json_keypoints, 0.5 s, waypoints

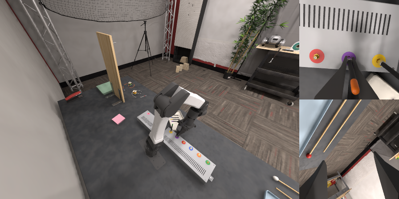R 363 -298 176, 74 4 -67, 37 81 46, 75. L 239 265 62, -31 0 -95, -3 100 1, 8. Camera -112 70 656, 44 63 -64, 82 -57 0
{"right": {"points": [274.5, -303.3, 256.6, 345.7, -336.5, 154.2, 381.0, -260.0, 198.0]}, "left": {"points": [276.0, 266.0, 175.9, 238.4, 279.4, 61.8, 239.4, 251.5, 61.6]}}

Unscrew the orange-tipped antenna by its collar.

{"right": {"points": [274.5, -303.7, 256.7, 345.7, -337.0, 154.3, 381.1, -260.5, 198.1]}, "left": {"points": [273.6, 273.9, 178.3, 233.5, 286.8, 63.8, 244.3, 244.2, 63.6]}}
